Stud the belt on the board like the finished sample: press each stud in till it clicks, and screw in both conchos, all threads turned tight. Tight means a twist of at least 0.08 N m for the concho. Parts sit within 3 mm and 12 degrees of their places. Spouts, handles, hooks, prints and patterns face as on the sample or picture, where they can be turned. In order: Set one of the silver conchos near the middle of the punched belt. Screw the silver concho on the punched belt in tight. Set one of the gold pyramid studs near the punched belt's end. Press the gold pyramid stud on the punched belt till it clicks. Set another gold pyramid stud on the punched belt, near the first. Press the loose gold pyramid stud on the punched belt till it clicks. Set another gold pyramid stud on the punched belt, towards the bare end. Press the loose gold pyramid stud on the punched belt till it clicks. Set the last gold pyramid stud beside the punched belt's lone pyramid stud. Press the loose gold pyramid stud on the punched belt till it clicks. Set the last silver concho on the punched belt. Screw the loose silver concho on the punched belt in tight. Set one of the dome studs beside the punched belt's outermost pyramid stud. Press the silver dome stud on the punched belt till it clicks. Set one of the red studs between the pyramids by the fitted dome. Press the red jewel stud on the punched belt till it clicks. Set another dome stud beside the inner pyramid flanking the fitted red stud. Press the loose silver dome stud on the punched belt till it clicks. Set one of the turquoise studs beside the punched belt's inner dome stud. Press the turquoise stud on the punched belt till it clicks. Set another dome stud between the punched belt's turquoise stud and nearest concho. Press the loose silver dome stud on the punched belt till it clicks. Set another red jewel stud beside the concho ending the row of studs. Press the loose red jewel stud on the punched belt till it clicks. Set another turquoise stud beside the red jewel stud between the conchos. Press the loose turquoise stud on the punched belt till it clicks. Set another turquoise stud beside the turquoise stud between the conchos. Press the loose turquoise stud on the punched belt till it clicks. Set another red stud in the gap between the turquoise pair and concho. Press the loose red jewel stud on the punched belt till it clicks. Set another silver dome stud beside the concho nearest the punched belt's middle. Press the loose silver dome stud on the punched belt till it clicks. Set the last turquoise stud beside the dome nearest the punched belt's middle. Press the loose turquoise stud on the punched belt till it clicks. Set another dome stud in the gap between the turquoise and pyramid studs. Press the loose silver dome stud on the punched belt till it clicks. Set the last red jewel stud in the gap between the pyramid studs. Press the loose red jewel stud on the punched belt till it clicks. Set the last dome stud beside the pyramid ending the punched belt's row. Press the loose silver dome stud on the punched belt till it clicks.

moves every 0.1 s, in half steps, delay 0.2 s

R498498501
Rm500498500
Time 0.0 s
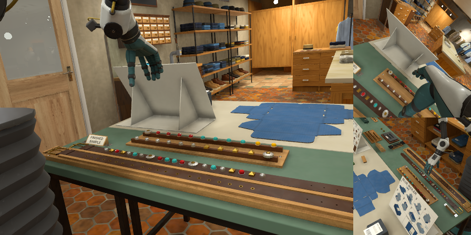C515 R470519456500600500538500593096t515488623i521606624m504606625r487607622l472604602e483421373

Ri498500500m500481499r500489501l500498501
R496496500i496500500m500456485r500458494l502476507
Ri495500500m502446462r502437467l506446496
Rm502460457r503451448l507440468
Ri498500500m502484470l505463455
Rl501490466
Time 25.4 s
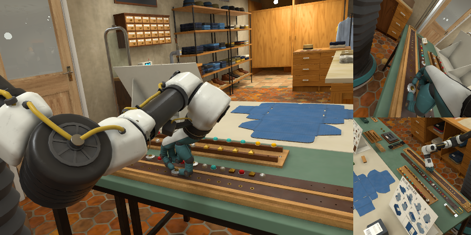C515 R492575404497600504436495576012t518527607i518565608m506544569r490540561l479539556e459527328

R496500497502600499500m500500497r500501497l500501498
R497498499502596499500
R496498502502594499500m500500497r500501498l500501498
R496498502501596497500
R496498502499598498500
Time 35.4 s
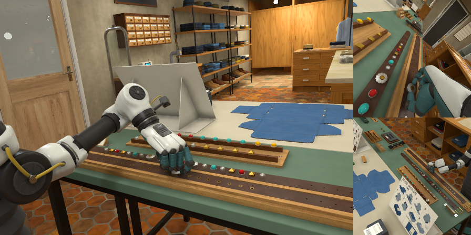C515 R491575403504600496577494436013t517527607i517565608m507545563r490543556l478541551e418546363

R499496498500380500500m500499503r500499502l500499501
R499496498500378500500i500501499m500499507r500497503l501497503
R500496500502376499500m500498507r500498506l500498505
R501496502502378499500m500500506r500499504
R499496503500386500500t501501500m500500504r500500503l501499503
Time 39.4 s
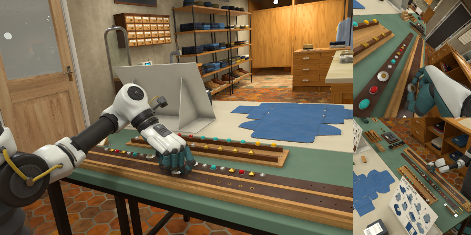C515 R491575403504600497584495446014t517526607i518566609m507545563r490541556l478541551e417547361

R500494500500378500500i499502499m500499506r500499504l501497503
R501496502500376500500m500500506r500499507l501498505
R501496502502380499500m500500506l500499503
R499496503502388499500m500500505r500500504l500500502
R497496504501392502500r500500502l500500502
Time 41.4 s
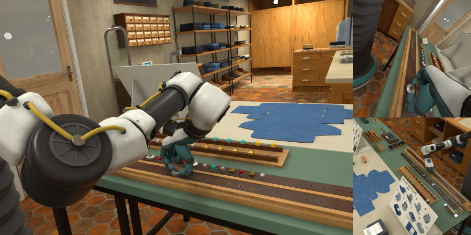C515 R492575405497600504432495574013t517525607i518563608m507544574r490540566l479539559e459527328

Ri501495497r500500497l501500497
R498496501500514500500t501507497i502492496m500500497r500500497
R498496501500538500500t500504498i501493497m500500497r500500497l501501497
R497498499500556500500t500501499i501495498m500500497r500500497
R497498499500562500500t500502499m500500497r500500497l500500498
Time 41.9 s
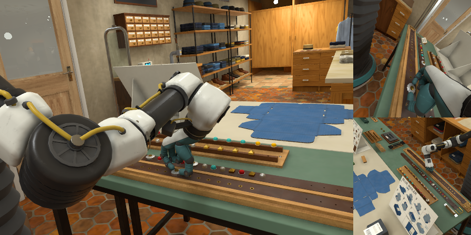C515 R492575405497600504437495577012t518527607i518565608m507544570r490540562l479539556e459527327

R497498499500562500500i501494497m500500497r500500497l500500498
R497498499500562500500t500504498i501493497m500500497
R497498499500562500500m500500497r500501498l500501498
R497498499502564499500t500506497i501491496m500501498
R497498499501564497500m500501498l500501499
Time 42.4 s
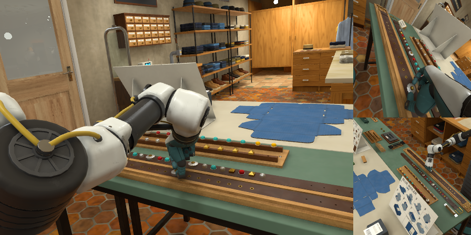C515 R492575404499600504484495599012t517527607i518565608m507544565r490540558l479540552e456524313

R498498501499562498500t501507496i502490495r499501499l500501499
R498498501500562500500
R498498501500562500500r500501499
R496498502499562498500
R496498502499562498500
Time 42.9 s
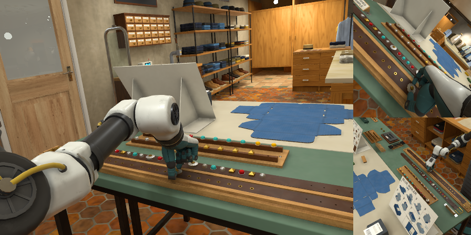C515 R492575404502600505536495593013t517527607i518565608m507545563r490541557l478541551e446530309

R496498502499564498500r499502499
R496498502500562500500
R496498502500562500500
R496498502498562501500
R496498502497564499500
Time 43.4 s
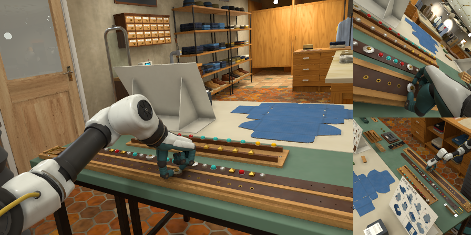C515 R492575403504600504578494563012t517527607i518565608m507545563r490543556l478541551e429543319

R497498504497564499500
R497498504499562498500
R496498502498562501500
R496498502498562501500
R496498502498564501500
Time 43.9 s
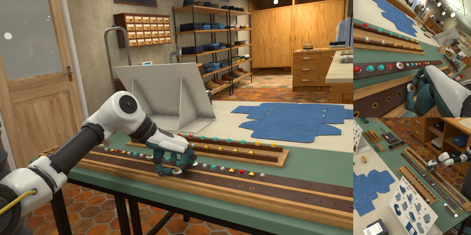C515 R492575403506600501599494514012t518527607i518565608m507545563r490543556l478541551e416549337

R496498502500564500500
R496498502500562500500
R496496502498546501500
R498496501498526501500
hold
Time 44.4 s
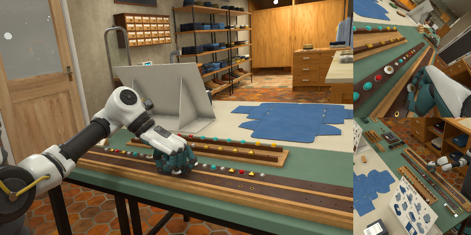C515 R491575403505600498593494463012t516528607i518565608m507545563r490543556l478541551e414549353

hold
R498496501500502500500
R498496501500520500500
R496496502500538500500
R497496504499544498500
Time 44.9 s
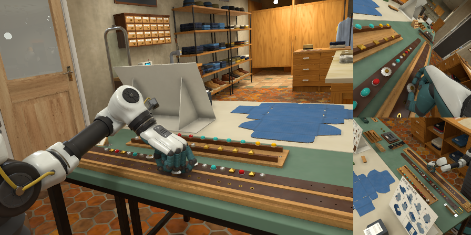C515 R491575403505600497590495456012t516528607i518565608m507545563r490543556l478541551e415548357

R497496504500542500500
R499496503500528500500
hold
hold
hold
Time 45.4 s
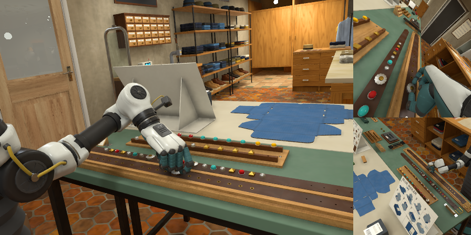C515 R491575403504600496573494432012t514528607i518565608m507545563r490543556l478541551e418546364

Rt502503499i500495498
R498492501t499500500i500499500
R498480501t500498500i500502500
R501468502500498500500t504502499i500499499m500499508r500497507l501498506
R506470504500486500500
R514480507500470500500
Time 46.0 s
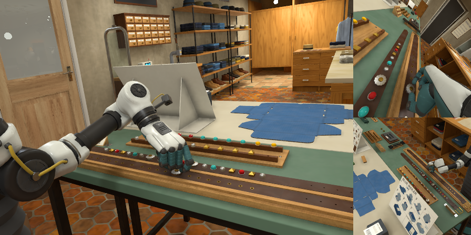C515 R491573403504600496573495431013t514527607i518566608m507545563r490543556l478541551e419546364

R524486513498462501500m499500505r500500502
R530488517498460501500r500500502l500500502
R534488521501460502500
R535490519501460502500r500500502l500500502
R535492519500460500500m500500501r500500502
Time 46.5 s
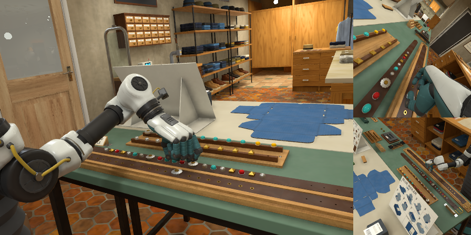C515 R497569406504600497588495453009t518530606i518564608m506543573r490540564l479539558e421546363

R535494519500460500500
R536496520500460500500l501500501
R536496520501460502500
R536496520501460502500
R535496519500460500500
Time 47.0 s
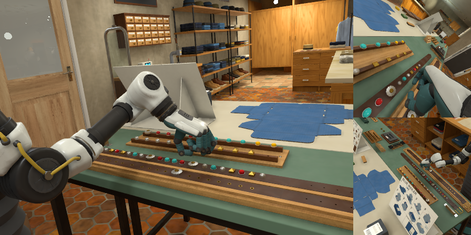C515 R506568411504600498599496485009t518530606i518564608m506543574r490540566l479539559e428545359

R535496519500462500500
R536496520500462500500
R536496520501460502500
R535496519501460502500
R535496519501460502500
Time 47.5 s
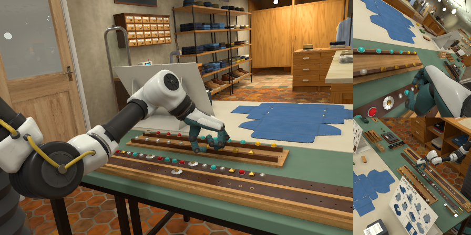C515 R516568416503600498598497519009t518530606i518564608m506543574r490540566l479539560e437542355

R538496520502460499500
R536496520502462499500
R535498519500462500500
R536500520499460503500
R535502519501460502500
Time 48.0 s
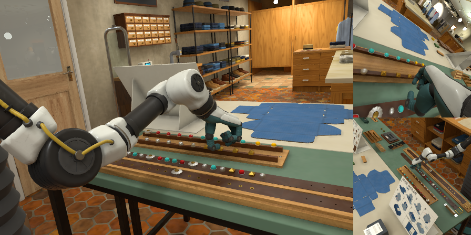C515 R525568421502600500586498551009t518530606i518564608m506543574r490540566l479539560e446537353

R535504519501460502500
R535504517500460500500
R530502517500460500500
R524502513500464500500
R512500507500476500500
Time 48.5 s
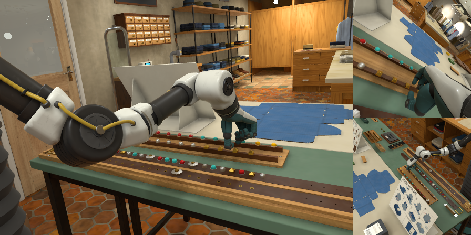C515 R535570426500600499564500577009t518530606i518564608m506543574r490540566l479539560e456529358

hold
R497496499502498499500
hold
hold
hold
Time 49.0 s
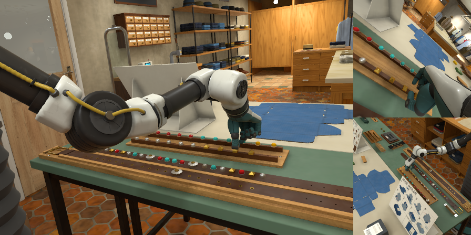C515 R537571428500600500552500585009t518530606i518564608m506543574r490540566l479539560e460524361

hold
hold
R495494498
hold
R496494497
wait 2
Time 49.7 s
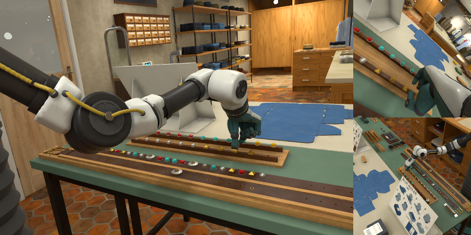C515 R537571427500600500552500585009t518530606i518564608m506543574r490540566l479539560e460525361

hold
R486502507
R477510511
R477516511
R489514505
R496510500
R499506498t500504500i501495500
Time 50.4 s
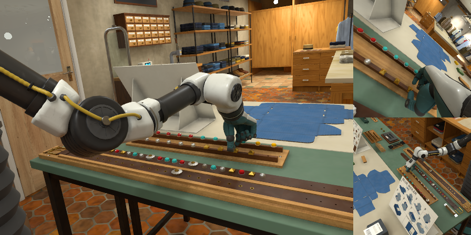C515 R534573429500600500552500585009t518530606i518564608m506543574r490540566l479539560e458526361

hold
R497498499i500495500
Rt499502500i500495500
Ri500495500
Rt500500501i500499500
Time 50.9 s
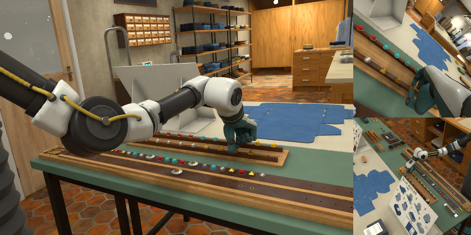C515 R534575429500600500552500585003t518534606i518559608m506543574r490540566l479539560e458526362

R497498499t501501499i501498498m500500499r500500499l500500499
Rt501503498i501496497m500500497r500500497l500500497
R497496499
R496486500t500505498i500495498m500500497r500500497l501500497
R497476499m500500497r500500497
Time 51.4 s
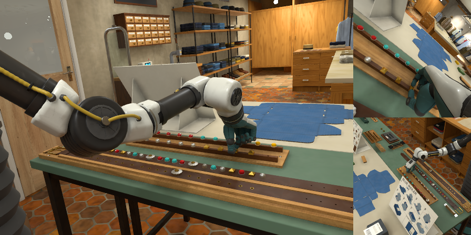C515 R534575429500600500552500585002t518534606i519558608m506543572r490540564l479539558e458526362

R496468497i501495498m500500497l501501498
R496468491m500500497r500500497l500501498
R493474472
R494480450499502503500m500500497r500501497l500500498
R490488423500502504500
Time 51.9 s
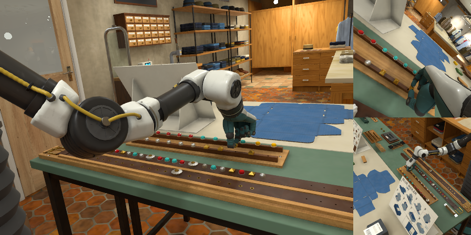C515 R534570428500600500552500585002t518534607i519558608m506543568r490540560l479540554e458526360

R488488406500502504500m500500497r500501498l500501498
R486494396500502504500
R487494398500502504500
R487498398500504504500t501505497m500501499r500501499l500501499
R488498400500504504500
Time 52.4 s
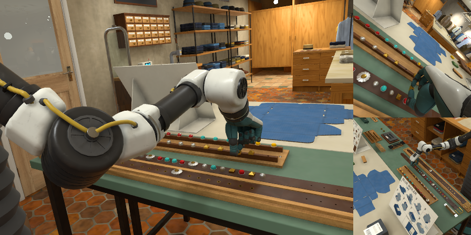C515 R532568407498600500554502584002t518534607i519558608m506543564r490541557l478541552e461527337

R487502409500502504500
R491506420500502504500
R491508440500502504500
R494506459500502504500
R497502479
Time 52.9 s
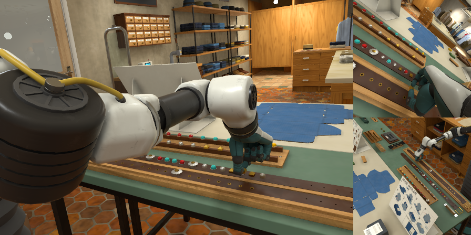C515 R530569385494600500556503583002t518534606i519558608m506544563r490542556l478542551e465511308

hold
hold
R498496501
hold
R491502504
R483510510
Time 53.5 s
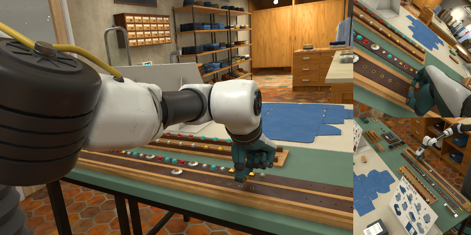C515 R529570381493600500556504583002t518534606i519558608m506544563r490542556l478542551e466504303

R480514514
R486514509
R493510503
R498508501
R500504500
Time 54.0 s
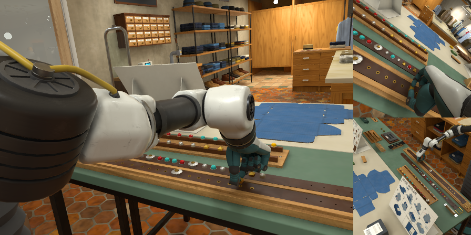C515 R527573383493600500556504583002t518534606i519558608m506544563r490542556l478542551e464508304

hold
hold
R496492502
R496488502
R499488503
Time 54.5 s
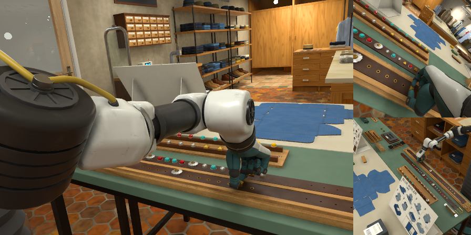C515 R527574383493600500556504583002t518534606i519558608m506544563r490542556l478542551e464510304

hold
R498500501
R498502501
R498504501
R498502501
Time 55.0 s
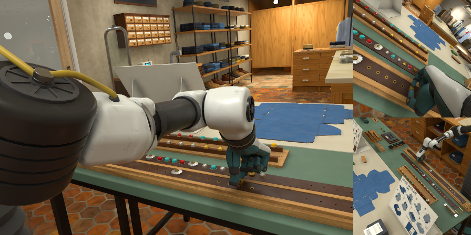C515 R527573383493600500556504583002t518534606i519558608m506544563r490542556l478542551e464509304

hold
hold
hold
hold
R499500503
hold
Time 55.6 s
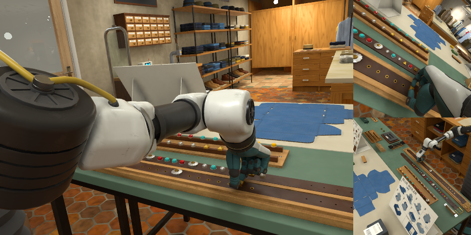C515 R527574383493600500556504583002t518534606i519558608m506544563r490542556l478542551e464510304

hold
hold
R496494502
R496490502
R499490503
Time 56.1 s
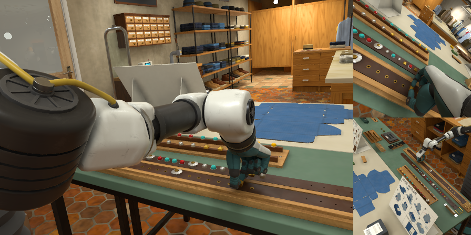C515 R527574383493600500556504583002t518534606i519558608m506544563r490542556l478542551e464510305

hold
R499498503
R498502501
R498504501
R498504501
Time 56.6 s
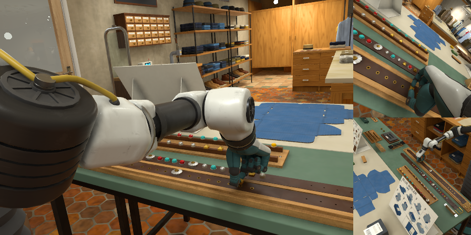C515 R527574383493600500556504583002t518534606i518558608m506544563r490542556l478542551e464510304

hold
hold
R498494501
R498490501
R498490501
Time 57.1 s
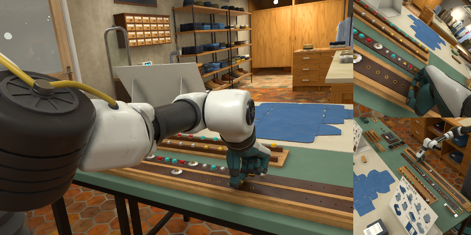C515 R527574383493600500556504583002t518534606i518558608m506544563r490542556l478542551e463511305

R499494498
R499498498
R499502498
R498504501
hold
